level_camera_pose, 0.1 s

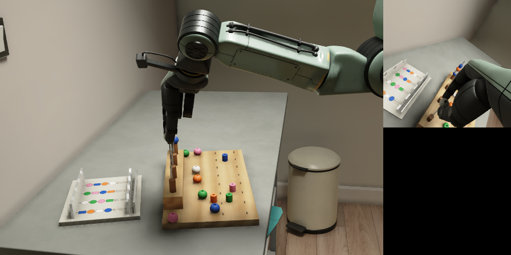R -67 376 981, -17 98 -3, -12 1 99, 7, tips 19 37 148, 21 72 150, 8 54 75, -14 51 67. Camera 567, -2 35 94, 100 5 0
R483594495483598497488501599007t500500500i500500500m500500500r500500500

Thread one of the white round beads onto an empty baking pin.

R484600495483598497488501599000t501509498i501491497r500501500
